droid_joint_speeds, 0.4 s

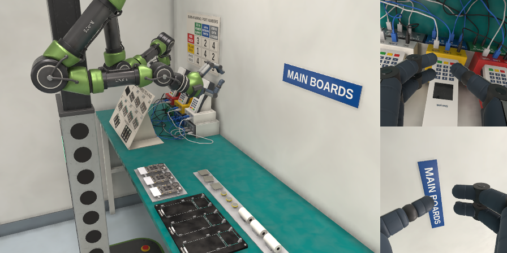R joints 1 -51 142 -2 -30 2, 388 -231 1263, 98 -4 20, -20 1 98, 21, tips 0 -20 129, 12 18 131, -12 19 131. L joints 30 -3 115 -32 -86 -116, 413 469 1080, 18 1 -98, -10 99 0, 18, tips 0 18 146, 12 -17 147, -12 -17 147. Torso joints 842. Base. Camera -187 -1300 1557, 36 85 -38, 92 -38 0

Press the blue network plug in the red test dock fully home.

done
